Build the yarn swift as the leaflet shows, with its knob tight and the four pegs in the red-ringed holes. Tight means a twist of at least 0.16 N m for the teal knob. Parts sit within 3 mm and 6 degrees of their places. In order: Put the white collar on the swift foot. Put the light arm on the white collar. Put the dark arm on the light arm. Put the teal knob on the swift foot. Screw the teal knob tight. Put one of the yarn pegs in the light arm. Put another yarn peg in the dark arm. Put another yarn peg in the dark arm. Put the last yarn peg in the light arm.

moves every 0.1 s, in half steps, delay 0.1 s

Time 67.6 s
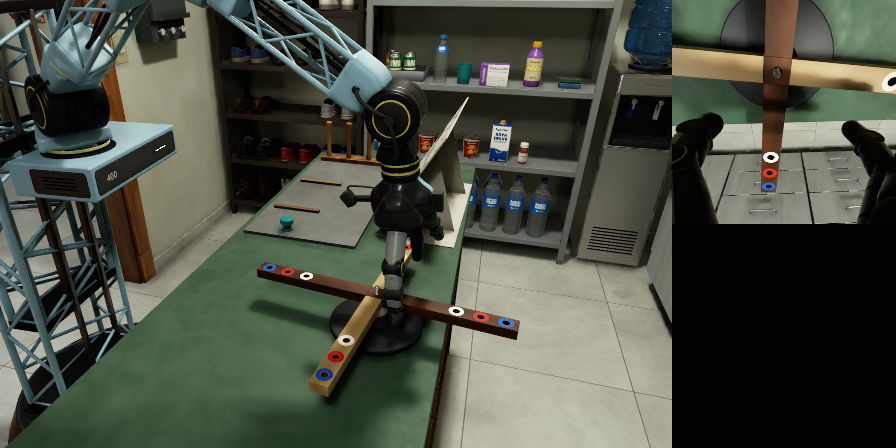C527 R527610431512599498537497593125t500423677i530624657m500572678r470624658e423484464

R443486589500496504500t500506499m500490500
R439500593500496506500t500507500m500489500
R439506595502496506500t500508500m500489500
R441508595502494504500t500509500m500489500
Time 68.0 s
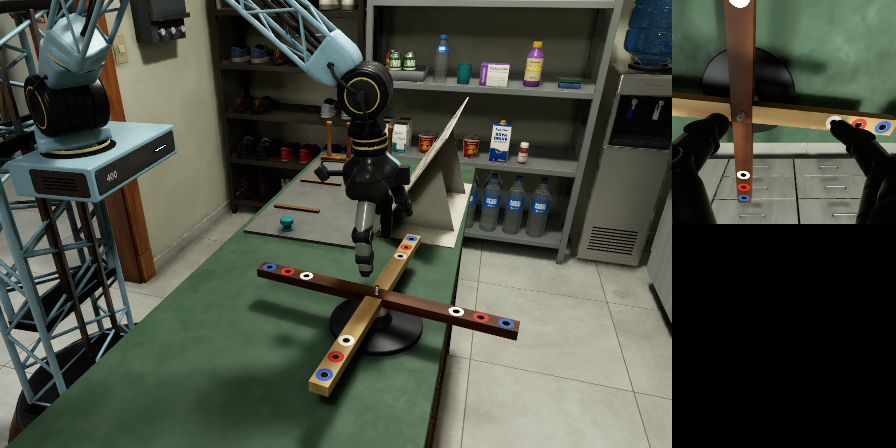C527 R515609451510600498534499594105t500431676i530624657m500559678r470624658e417472474

R441508595502494504500t500509500m500489500
R439510595500496504500t500509500m500495500
R439510595500496504500t500509500m500495500
R439510595502496506500t500509500m500496500
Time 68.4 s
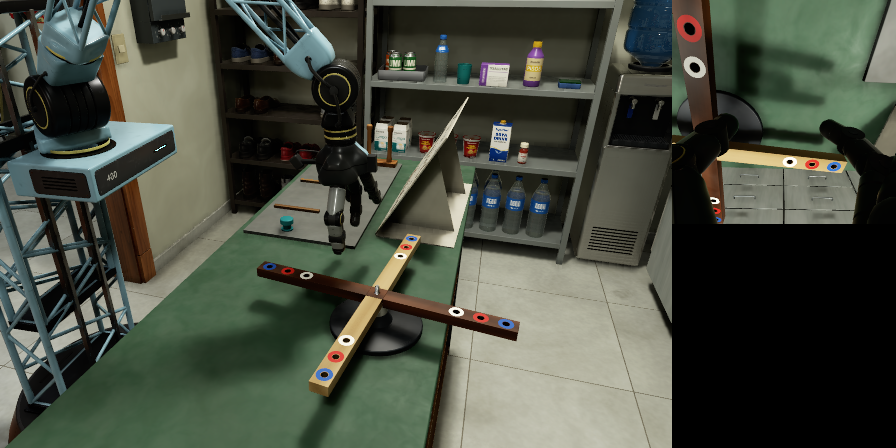C527 R502612472508600498530499595086t500441676i530624657m500550678r470624658e412464484

R441508595502496506500t500509500
R441510595502496504500t500503500m500499500
R439510597502496504500t500502500i500498501m500492499r500500499
R439510595502496504500i500500499m500499500r500501499
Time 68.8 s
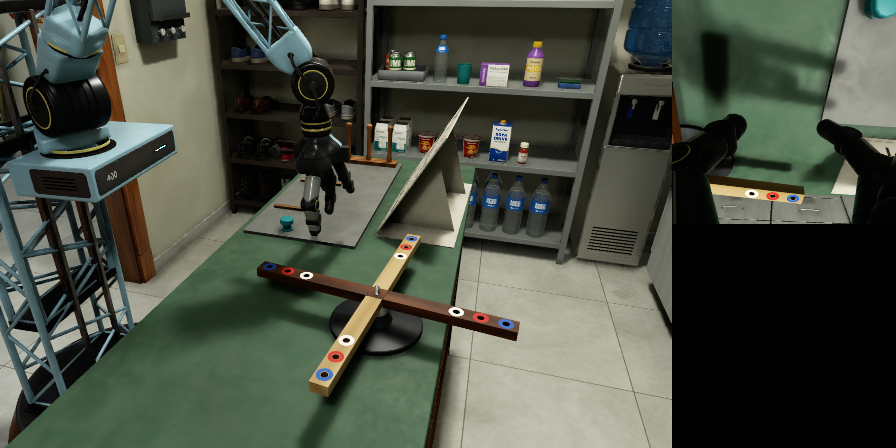C527 R489614493505600499528500596075t500447676i530624658m500545678r470623659e409458494

R441510595502494504500t500504500i500501499
R441512595502494504500i500501499m500498500r500503497
R441514593502496506500t500507499i500497503m500489498r500499500
R448522583500496506500t500502500i500501500m500502500r500504497
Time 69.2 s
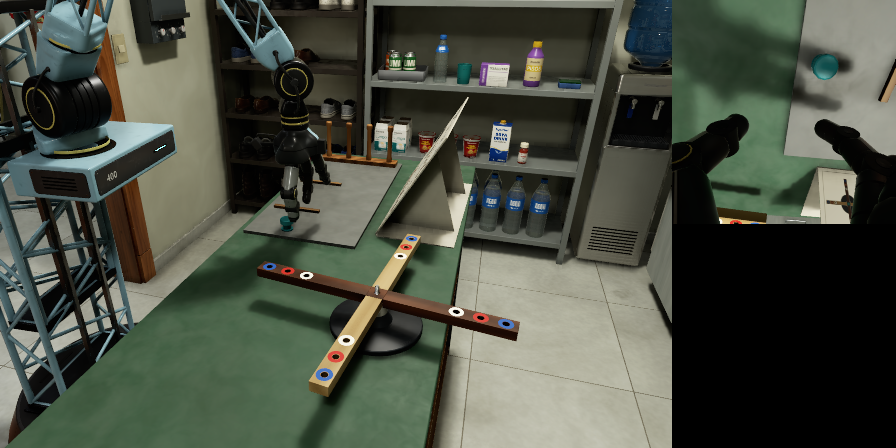C527 R477616513503600500524500597066t500451676i530623658m500540677r470620661e407454504

R454530572500496504500t500501500i500501499r500503497
R467532550502496502500r500504497
R480530529r500505496
R493522514502498502500
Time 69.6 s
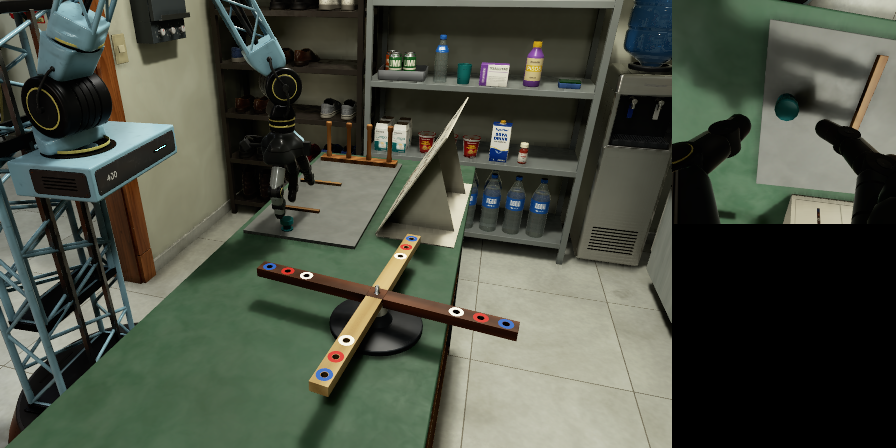C527 R469624525501600500522500598071t500452676i530624657m500546678r470623658e411455510

R498512506r500502498
R500504500r500502498
hold
R500500500
